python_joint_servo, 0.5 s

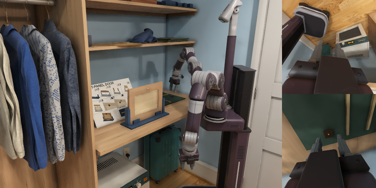R joints 75 44 -4 93 8 39 -124, 205 -658 958, 12 -11 -99, 67 -72 16, 49. L joints 54 31 38 99 20 30 22, 248 383 816, -2 -33 -94, 99 8 -5, 40. Torso joints 702. Base. Camera 465 1409 1514, 2 -96 -28, -100 -2 -1
right.servo_j([1.308, 0.775, -0.075, 1.625, 0.131, 0.681, -2.158])
right.gripper.move(0.049)
left.servo_j([0.943, 0.534, 0.670, 1.736, 0.357, 0.517, 0.382])
left.gripper.move(0.040)
torso.move(0.702)
base.move(0.000, 0.000, 0.000)

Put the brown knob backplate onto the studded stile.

right.servo_j([1.300, 0.805, -0.083, 1.588, 0.099, 0.721, -2.128])
left.servo_j([0.942, 0.532, 0.671, 1.738, 0.358, 0.517, 0.381])
